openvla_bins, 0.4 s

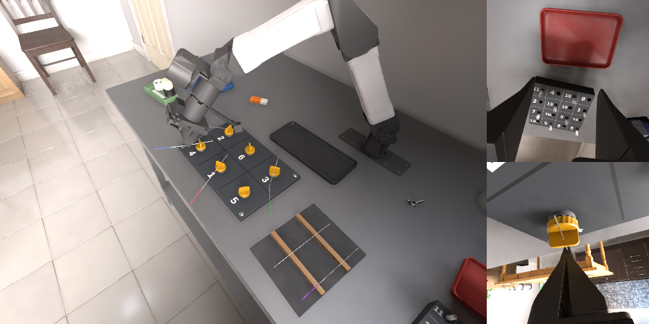R -151 -51 653, -59 65 48, 33 74 -59, 0. L 435 174 317, -3 64 76, 59 63 -51, 75. Camera 496, -1 -66 -75

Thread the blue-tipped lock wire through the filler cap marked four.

134 127 129 127 129 127 51 128 128 128 128 128 128 255
